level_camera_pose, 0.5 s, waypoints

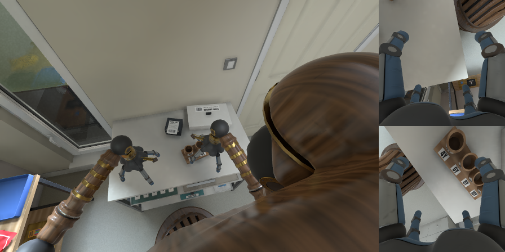R 112 864 389, -8 100 2, 88 6 46, 195, tips 0 -110 179, 109 0 179, 0 109 179, -109 0 179. L -266 849 304, 2 100 4, 62 2 -79, 195, tips 0 110 179, 110 0 179, 0 -110 179, -110 0 179. Base. Camera 1050, 0 83 56, 100 0 0
R528716347492600502588506546195t500500500i500500500m500500500r500500500 L433712326502600504562502421195t500500500i500500500m500500500r500500500 B500500500

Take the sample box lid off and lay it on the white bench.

R529717357492600502588506546177t500513500i487500500m500488500r512500500 L431712323499599513561511422195
